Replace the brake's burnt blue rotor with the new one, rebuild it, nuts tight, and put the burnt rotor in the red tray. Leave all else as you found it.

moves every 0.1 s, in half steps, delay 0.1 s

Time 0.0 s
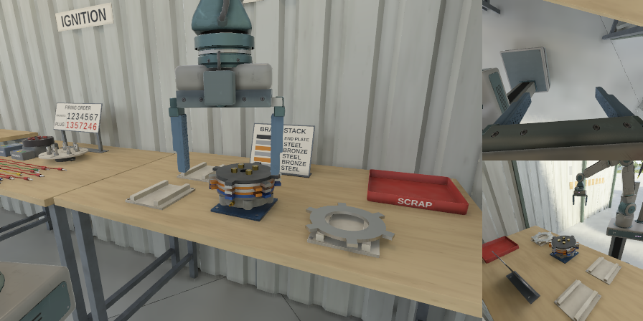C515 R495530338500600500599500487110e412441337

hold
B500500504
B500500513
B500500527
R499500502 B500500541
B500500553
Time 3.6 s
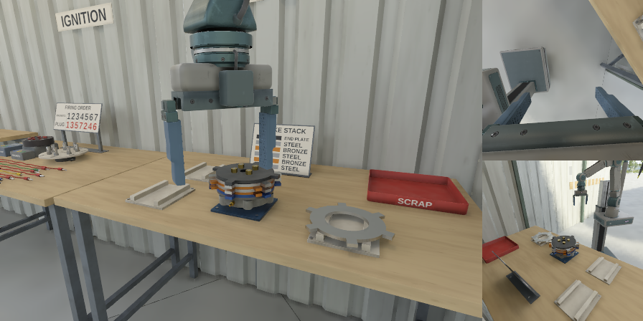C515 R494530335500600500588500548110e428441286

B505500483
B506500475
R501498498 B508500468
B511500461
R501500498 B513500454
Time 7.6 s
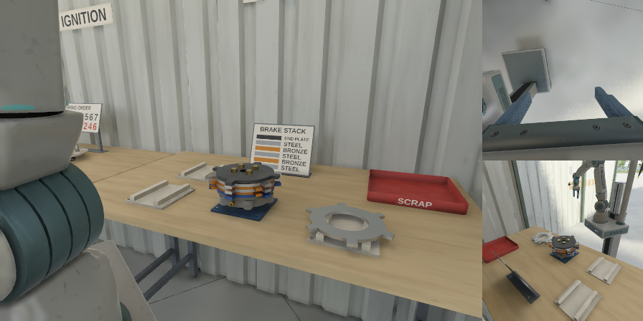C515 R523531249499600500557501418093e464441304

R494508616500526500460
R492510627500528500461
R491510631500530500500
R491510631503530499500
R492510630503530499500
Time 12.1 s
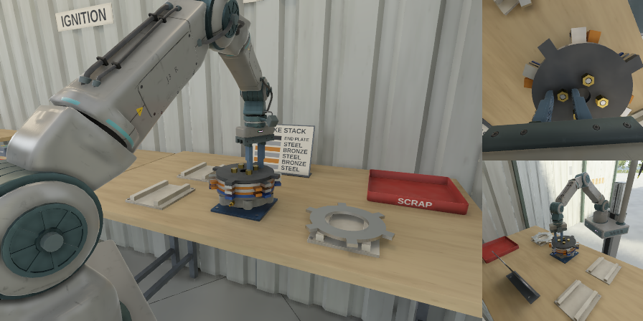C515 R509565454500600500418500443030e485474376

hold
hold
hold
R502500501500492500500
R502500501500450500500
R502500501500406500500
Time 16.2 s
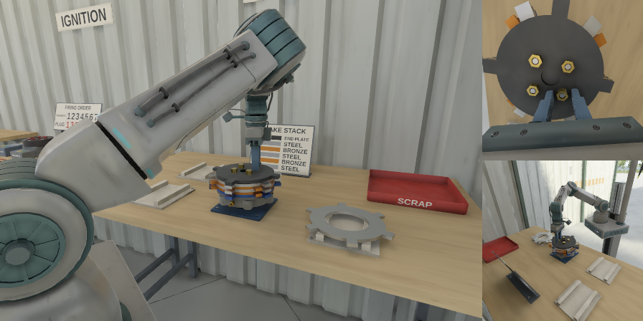C515 R509565454500600500528500596030e510489368

R500500500499622502500
R500500500500620500500e479480505
R500500500500620500500
R501500498500622500500
R500498500500622500500
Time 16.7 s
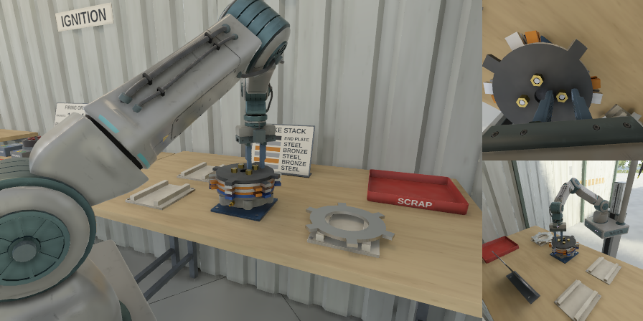C515 R509565454500600500599500517030e503483370

R500498500500620500500e476484508
R500500500500620500500
R500500500499620502500
R500498500502620501500
R500500500500622500500e476486508
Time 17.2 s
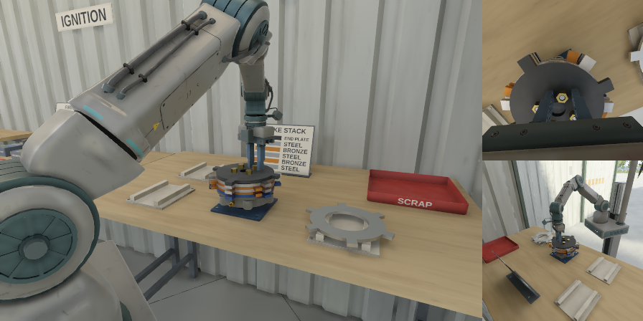C515 R509565454500600500548500412030e494477372

R498500499500622500500
R499500502500620500500
R500500500500616500500
R500500500500602500500
R500498500500582500470
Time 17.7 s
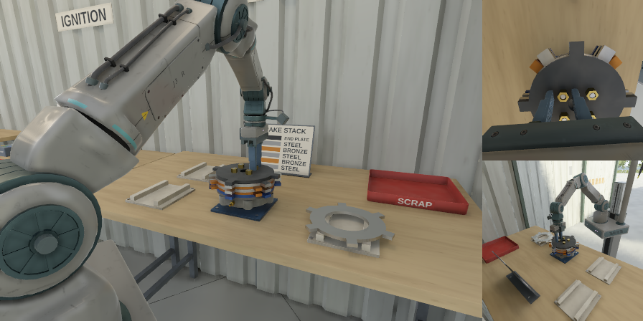C515 R509565454500600500452500412030e488475375

R500498500500546500500
R500500500500516500500
hold
R502500501500492500500e511502495
R502500501500448500500
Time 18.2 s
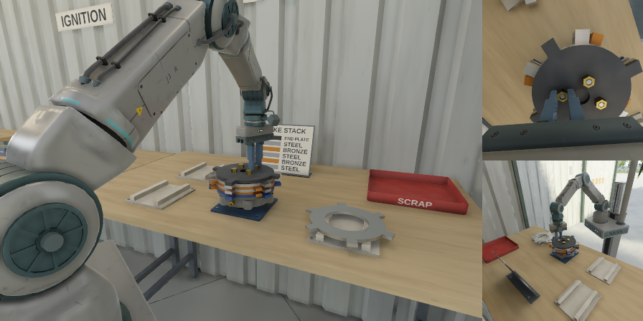C515 R509565454500600499422500437016e486474376

R502500501501404498500
R502500501503382499500
R502500501502378501500
R502500501500378500500e533516486
R502500501501378498500
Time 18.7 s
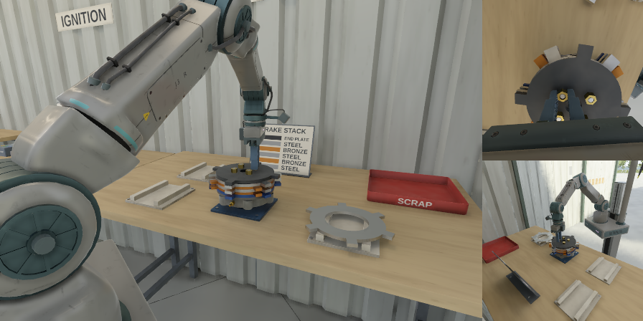C515 R509565454500600500502500400016e493477373

R502500501500376500500
R502500501500376500500
R503500502502378501500e532518488
R503502502502378501500
R502502501503376499500
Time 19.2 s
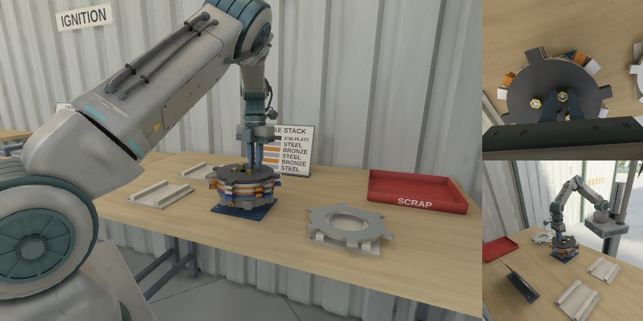C515 R509565454500600499586500449016e499480371

R502502501503376499500e528522490
R502502501500378500500
R502502501500378500500
R502502501500378500500e528528495
R502502501500378500500
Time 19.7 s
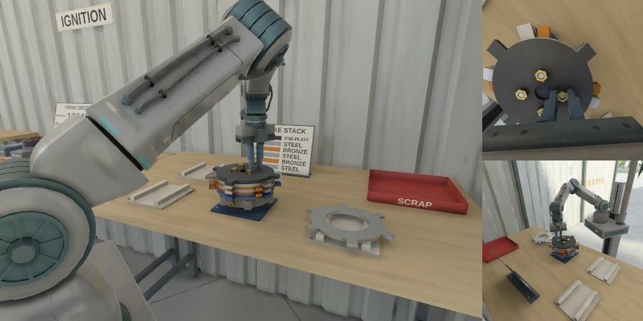C515 R509565454500600500583500555016e505485369

R502502501500376500500
R502502501500376500500
R502502501502378501500e523528494
R500502500502378501500
R500502500500378500500
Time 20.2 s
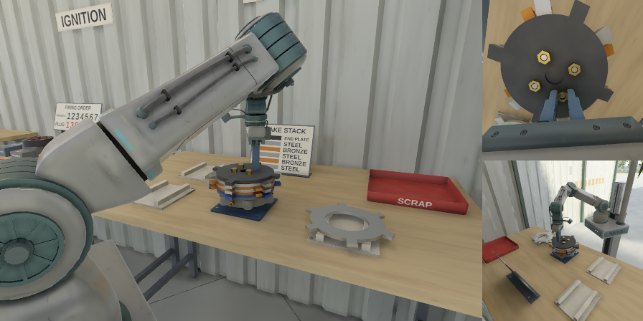C515 R509565454500600500475500597016e512493367

R500502500500386500500e517526497
R500502500500428500500
hold
hold
hold
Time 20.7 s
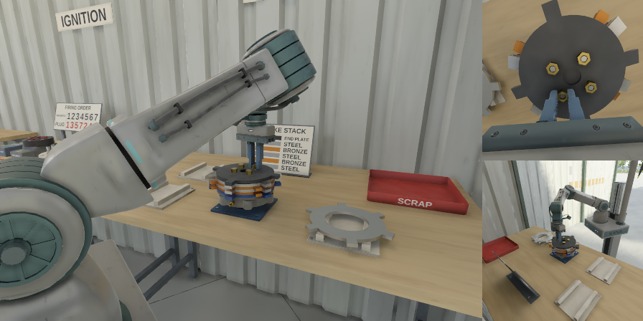C515 R509565454500600499421500561016e514496367

R501502498500550500514
R500502500500600500500
R500502500500620500500e487480501
R500498500500620500500
R500498500500620500500
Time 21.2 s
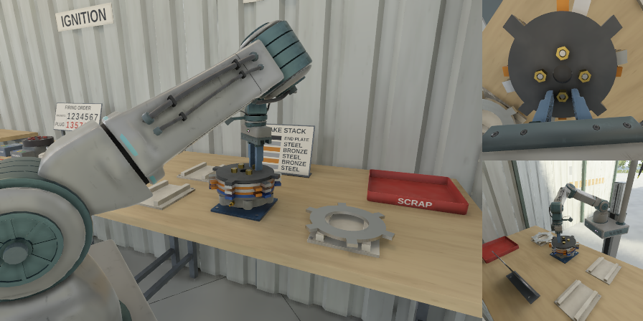C515 R509565454500600500478500598030e511492368

R500498500500622500500e481476504
R500500500500622500500
R500500500500620500500
R497498501500620500500e479478505
R498498499500620500500
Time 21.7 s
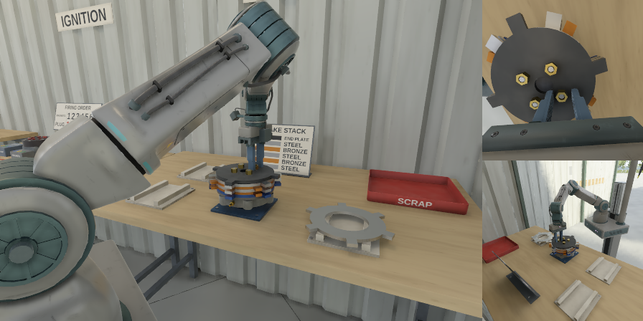C515 R509565454500600500579500562030e506485369

R501500498500620500500
R500500500500622500500
R499500502500622500500e476484508
R500500500500620500500
R501498498502620501500
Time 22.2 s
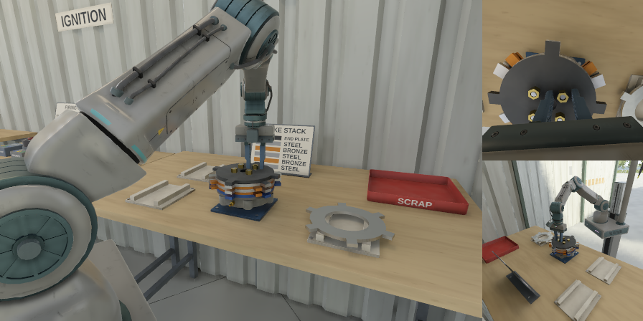C515 R509565454500600500590500456030e499480371

R500498500502620501500
R500500500499620502500
R500500500499622502500e476490510
R500498500500622500500
R501498498500620500500
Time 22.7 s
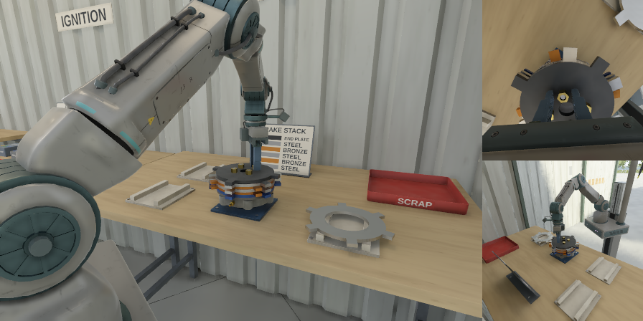C515 R509565454500600500498500400030e491476374

R500500500500620500500
R500500500500618500500
R500500500500602500500e480494508
R500500500500580500470
R500500500500546500500
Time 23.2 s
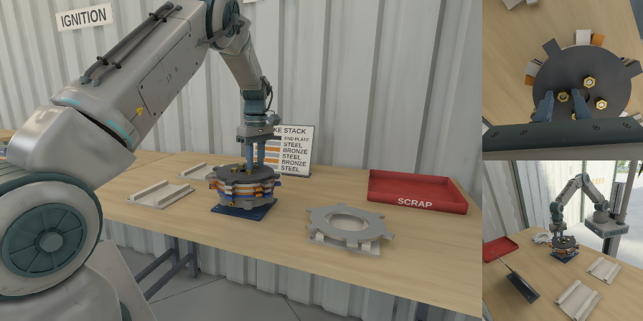C515 R509565454500600500414500449028e484474376

hold
R503500499500502500500
R503500499500492500500
R501500498500450500500
R501500498501406498500
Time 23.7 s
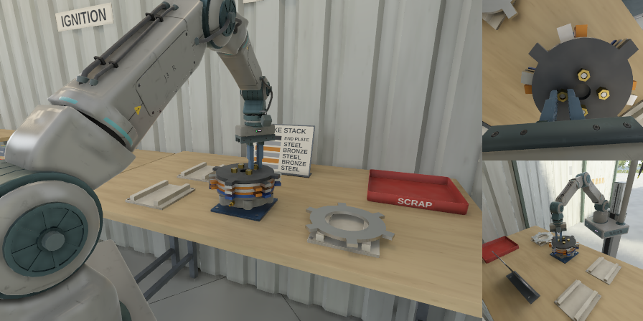C515 R509565454500600500410500456016e485474376

R503500499501384498500
R503498499500378500500e535512487
R503498499500378500500
R502498501500380500500
R502498501501380498500
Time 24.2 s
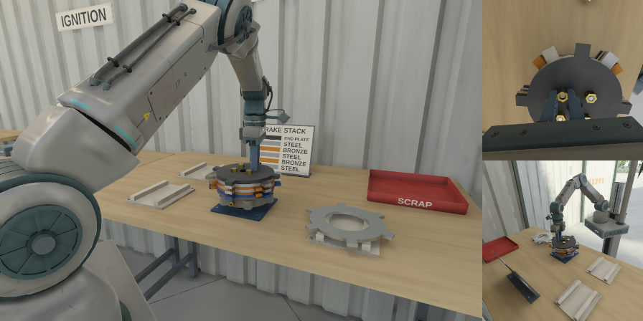C515 R509565454500600500486500401016e491476374

R502498501501378498500e532516488
R503498502501378498500
R503498502500380500500
R503498502500380500500
R503498502502378501500e529520488
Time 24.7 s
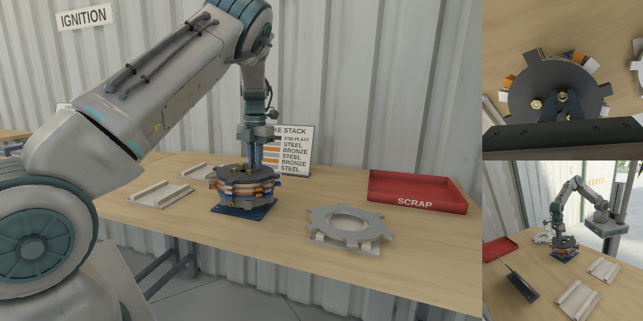C515 R509565454500600499589500454016e500481371

R503498502503378499500
R502498504503380499500
R501498503501380498500e527524492
R501498503501378498500
R501498503502378501500
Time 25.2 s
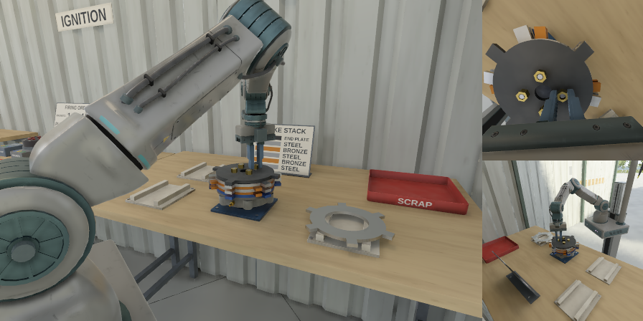C515 R509565454500600499586500551016e506485369

R501500503502380501500
R502500501502380501500e523526494
R502500501500378500500
R500500500500378500500
R500500500502388501500e518524495
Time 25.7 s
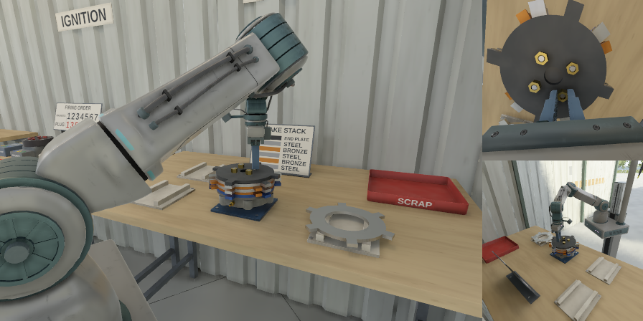C515 R509564454500600499491501600016e511492368

R500500500502430501500
R500500500500474500500
hold
hold
R500500500500550500514
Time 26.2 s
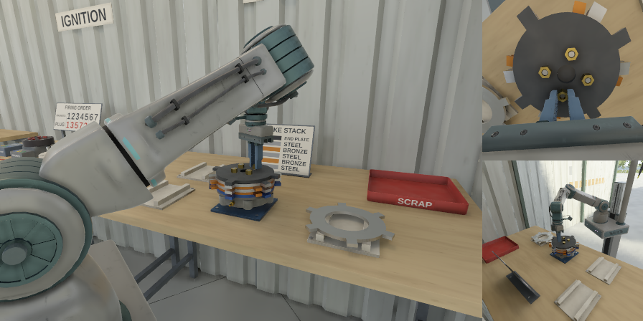C515 R509564454500600500441500581016e513495367

R500500500500600500500e487482501
R500498500500620500500
R500498500500620500500
R500498500500620500500e483478503
R498500499500622500500
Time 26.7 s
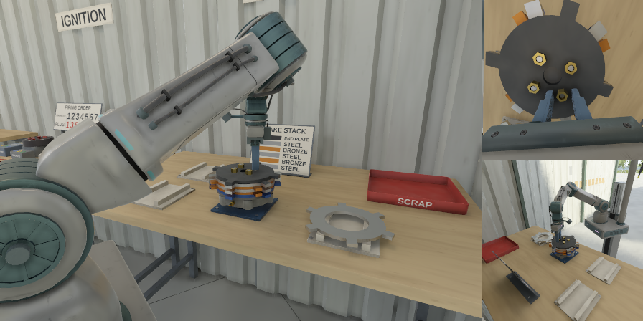C515 R509564454500600500528500596030e509489368

R500500500500622500500
R500500500500620500500
R500500500500620500500e479480505
R500498500500622500500
R498500499501622503500
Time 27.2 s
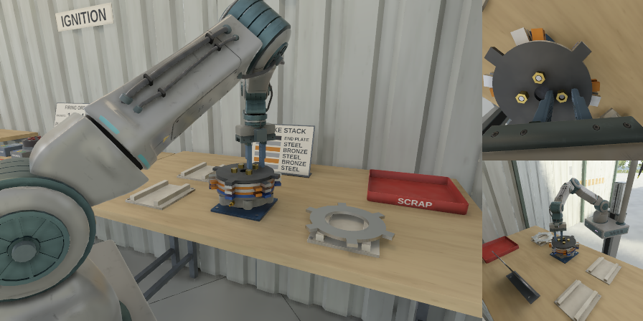C515 R509564454500600500599500515030e503483370

R500498500502620501500
R500500500500620500500e476484508
R500500500499620502500
R500500500499620502500
R500498500500622500500
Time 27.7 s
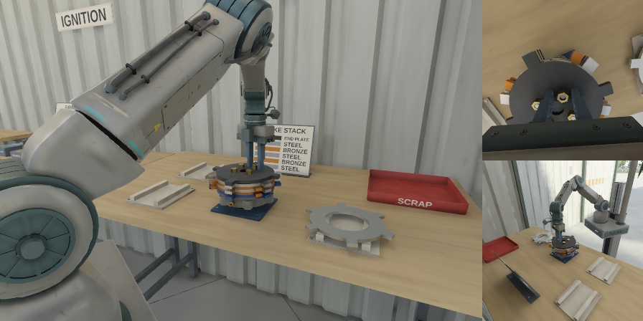C515 R509565454500600500557500418030e495478372

R498498499500622500500e473486508
R500500500500620500500
R500500500500620500500
R500500500500620500500
R501500498500620500500e474490509
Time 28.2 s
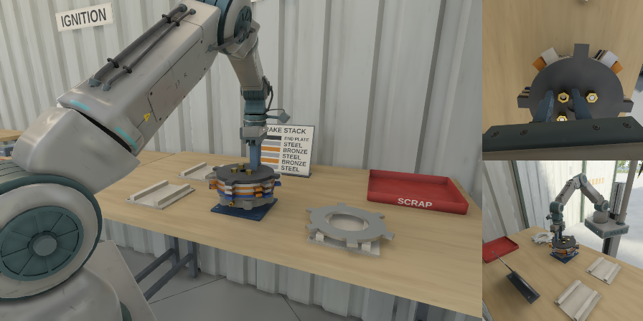C515 R509564454500600500450500413030e487474375

R501500498500618500500
R500500500500604500500
R497500501500582500470
R500500500500546500500
hold
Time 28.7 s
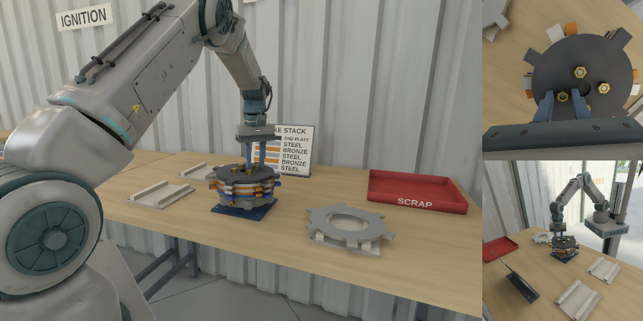C515 R509564454500600500401500487017e482473377

hold
R501498498500492500500
R501498498500450500500
R501498498500404500500e528506487
R501500498500384500500
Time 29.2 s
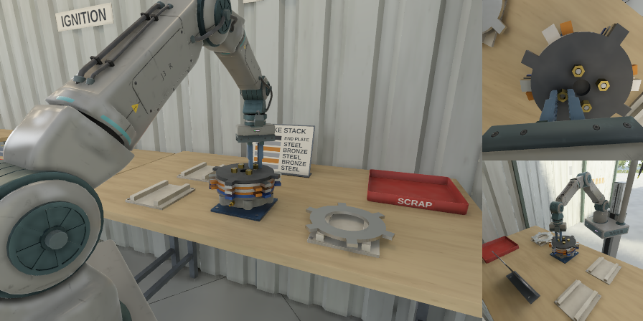C515 R509564454500600500406500465016e484474376

R503500499500380500500
R503500499500380500500
R503500499500380500500e533512486
R502500501501378498500
R502500501501378498500
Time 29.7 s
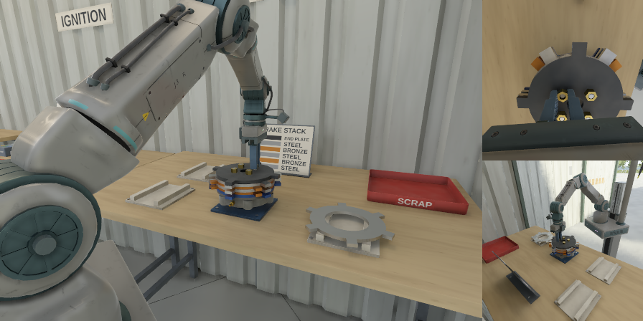C515 R509564454500600499490499400016e492476373

R502500501500380500500
R503500502500380500500e532518488
R503500502502378501500
R503500502502378501500
R503500502501380498500
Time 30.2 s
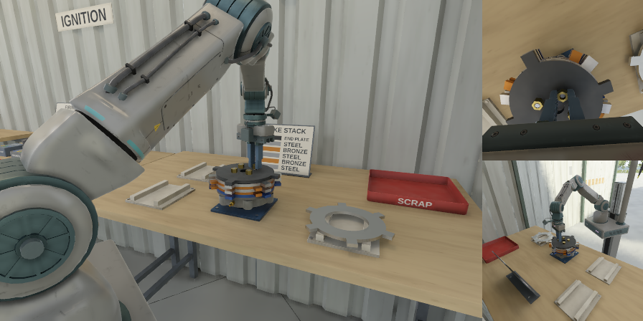C515 R509564454499600499586500449016e500481371

R503500502501380498500e527522492
R502500504503380499500
R501500503502380501500
R501500503501378498500
R501500503501378498500e526526493
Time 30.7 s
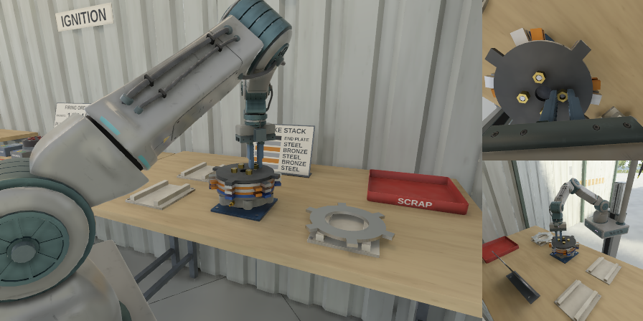C515 R509564454500600499589501545016e505485369

R501500503500378500500
R501500503502380501500
R502500501502380501500
R502500501500386500500e517524497
R500502500500428500500
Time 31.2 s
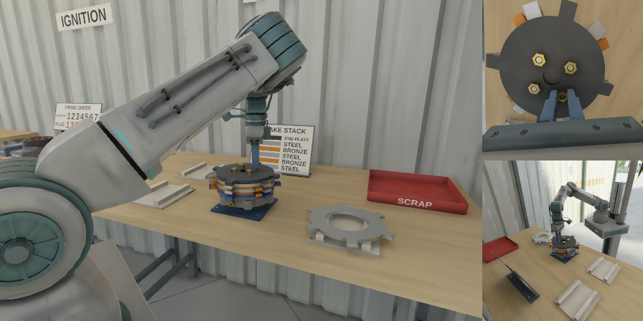C515 R509564454500600499487501599016e512492368

R500502500502474501500
hold
hold
R500502500500550500514
R500500500500600500500e486482503
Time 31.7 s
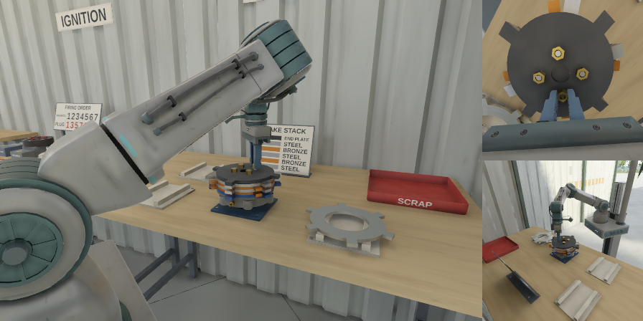C515 R509564454500600500466500594016e512493367

R500500500500620500500
R500498500500622500500
R499498502500622500500
R499500502500620500500e482480505
R500500500500620500500
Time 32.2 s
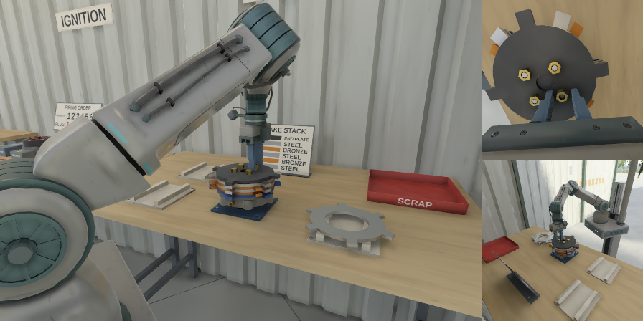C515 R509564454500600500564500577030e507487369

R499500497502622501500
R498498499502622501500
R500498500499620502500e476484508
R500500500499620502500
R500500500500620500500
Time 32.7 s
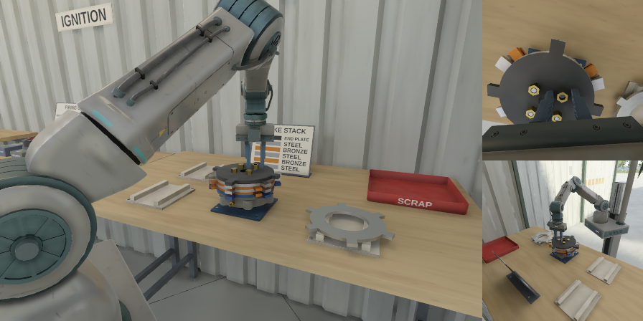C515 R509564454500600500594500465030e500480371

R500498500500622500500e476482508
R500500500500622500500
R500500500500620500500
R498498499500620500500
R500498500500620500500e474490509
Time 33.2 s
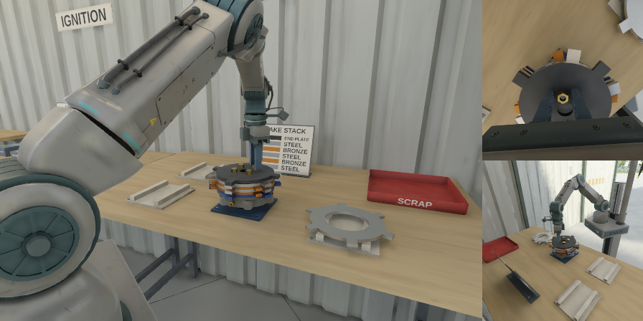C515 R509564454500600500509500400030e492476373

R500500500500620500500
R500500500500620500500
R500498500502622501500
R500500500502622501500
R501500498500618500500e476496510
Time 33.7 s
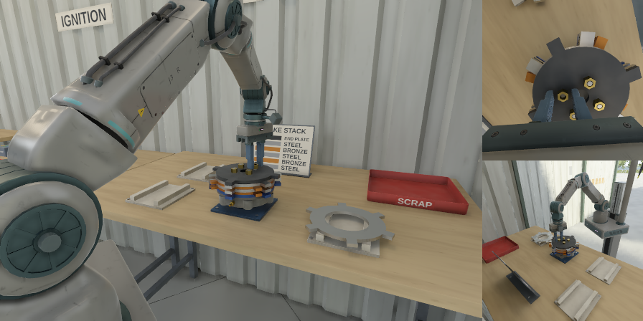C515 R509564454500600500420500440030e486474376

R498500499499602502500
R500500500500580500470e471496514
R500500500500546500500
hold
R500498500500502500500
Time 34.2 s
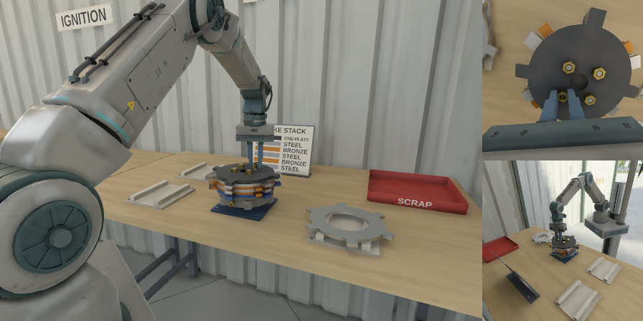C515 R509564454500600500401500517016e479473378

R500498500500492500500
R500498500500450500500
R500498500500404500500
R501498498500382500500
R501498498500380500500
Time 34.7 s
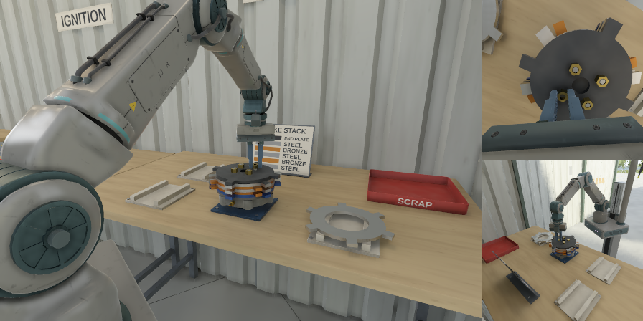C515 R509564454500600500402500482016e481473378

R501498498501380498500
R503500499501380498500
R503500499500378500500e533512486
R503500499500378500500
R502500501500380500500
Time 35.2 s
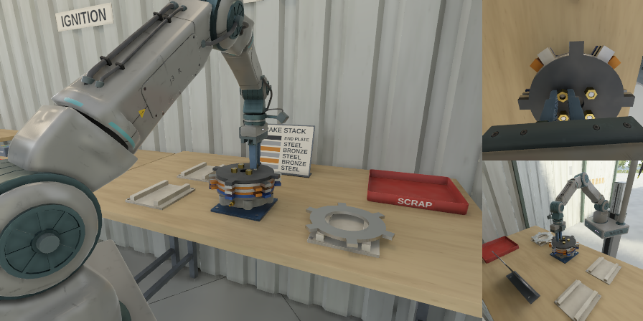C515 R509564454500600500474500404016e488475375

R502500501500380500500
R502500501501380498500e532514488
R503500502501380498500
R503500502500378500500
R503500502500378500500
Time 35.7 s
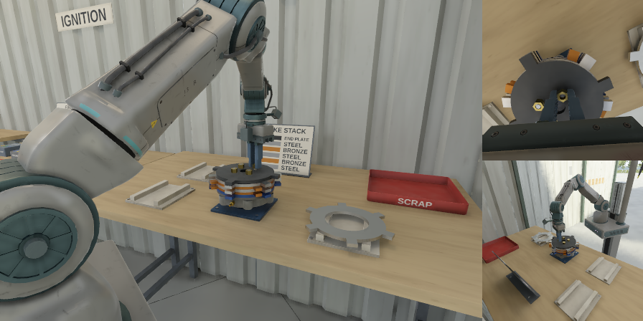C515 R509564454500600499575500434016e496478372

R503500502502380501500
R503500502502380501500e531522490
R503500502501378498500
R501500503501378498500
R501500503500380500500e524524492
